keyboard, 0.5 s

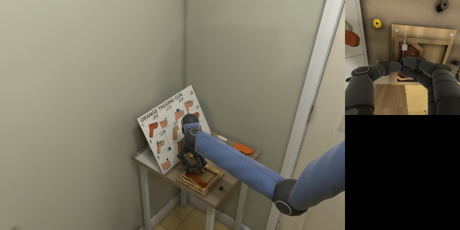R 83 1023 1063, 4 100 -4, 78 -6 -62, 3, tips 0 -15 159, 15 11 160, -15 11 161. Base. Camera 1056, 0 56 83, 100 1 0

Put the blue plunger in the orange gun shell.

> f1 w1 x3
